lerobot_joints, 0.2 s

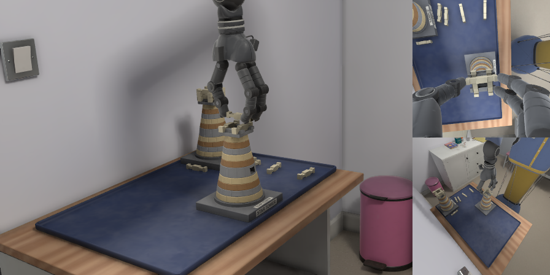R joints 115 26 -116 119 -67 13 12, 642 -71 235, -2 -1 -100, -98 21 1, 62, tips 0 -43 176, 15 43 178, -15 39 178. Torso joints 703. Base. Camera -23 945 515, 58 -77 -27, -81 -58 -7
{"j1.pos": 114.7, "j2.pos": 26.5, "j3.pos": -116.3, "j4.pos": 118.9, "j5.pos": -67.4, "j6.pos": 13.0, "j7.pos": 11.8, "grip.pos": 41, "thumb_x.pos": 0.0, "thumb_y.pos": -43.0, "thumb_z.pos": 176.4, "index_x.pos": 15.2, "index_y.pos": 43.2, "index_z.pos": 178.4, "middle_x.pos": -15.2, "middle_y.pos": 39.4, "middle_z.pos": 177.9, "t1.pos": 703.3, "forward.pos": 0.0, "left.pos": 0.0, "turn_left.pos": 0.0}

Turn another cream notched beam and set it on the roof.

{"j1.pos": 114.0, "j2.pos": 26.2, "j3.pos": -116.5, "j4.pos": 118.4, "j5.pos": -67.4, "j6.pos": 13.1, "j7.pos": 11.8, "grip.pos": 31, "thumb_x.pos": 0.0, "thumb_y.pos": -39.5, "thumb_z.pos": 176.4, "index_x.pos": 15.2, "index_y.pos": 38.2, "index_z.pos": 177.5, "middle_x.pos": -15.2, "middle_y.pos": 39.2, "middle_z.pos": 178.0, "t1.pos": 703.3, "forward.pos": 0.0, "left.pos": 0.0, "turn_left.pos": 0.0}
